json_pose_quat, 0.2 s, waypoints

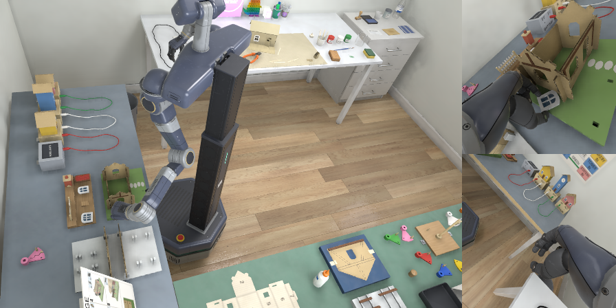R 408 -456 937, 1 6 -100, 44 89 6, 17, tips 15 31 124, 24 63 126, 6 63 125, -10 40 66, -21 40 59. L 76 454 771, 12 -23 -97, -98 -17 -8, 19, tips 15 -23 124, 15 -72 126, 6 -43 69, -10 -40 61, -21 -40 55. Base. Camera -506 1072 2147, 19 -65 -74, -88 -45 17
{"right": {"position": [0.408, -0.456, 0.937], "rotation": [0.003, -0.228, -0.973, -0.031], "gripper": 0.017, "thumb": [0.015, 0.031, 0.124], "index": [0.024, 0.063, 0.126], "middle": [0.006, 0.063, 0.125], "ring": [-0.010, 0.040, 0.066], "little": [-0.021, 0.040, 0.059]}, "left": {"position": [0.076, 0.454, 0.771], "rotation": [0.048, 0.754, -0.644, 0.120], "gripper": 0.019, "thumb": [0.015, -0.023, 0.124], "index": [0.015, -0.072, 0.126], "middle": [0.006, -0.043, 0.069], "ring": [-0.010, -0.040, 0.061], "little": [-0.021, -0.040, 0.055]}, "base": [0.000, 0.000, 0.000]}

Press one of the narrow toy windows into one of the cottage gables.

{"right": {"ring": [-0.010, 0.041, 0.065], "little": [-0.021, 0.040, 0.058]}, "left": {"position": [0.076, 0.453, 0.770], "rotation": [0.049, 0.754, -0.644, 0.119], "gripper": 0.004, "thumb": [0.015, -0.028, 0.123], "index": [0.016, -0.065, 0.125], "middle": [0.006, -0.043, 0.068], "ring": [-0.010, -0.041, 0.061]}}
